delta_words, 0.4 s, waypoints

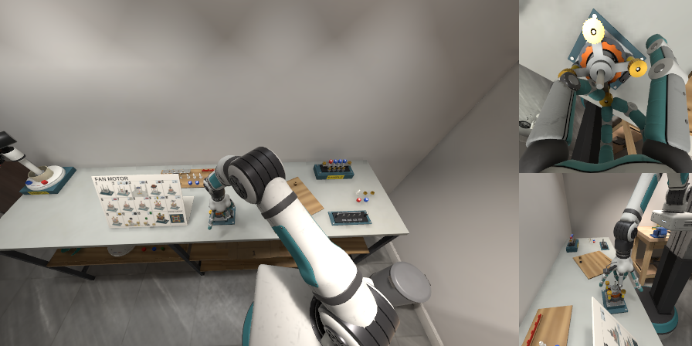R -187 855 459, 0 100 0, 97 0 -26, 15, tips 0 -15 133, 89 -29 145, 11 12 132, -7 13 132, -95 -31 143. Base. Camera 1808, 0 76 65, 100 0 0

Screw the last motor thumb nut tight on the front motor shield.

R right 0 tipaway 0 open 7t500495500i504499498m502504500r497503500l497499497 B500500500
